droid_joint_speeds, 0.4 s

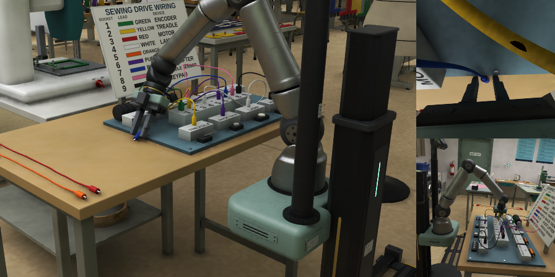R joints -14 22 -7 112 45 55 62, 483 184 21, -6 54 -84, -99 -10 1, 28. Torso joints 343. Base. Camera -645 1133 539, 63 -70 -34, -74 -67 1

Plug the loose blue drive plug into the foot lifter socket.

[0.00, 0.00, 0.00, 0.00, 0.00, 0.00, 0.00, 1.00, 0.000, 0.000, 0.000, 0.000]
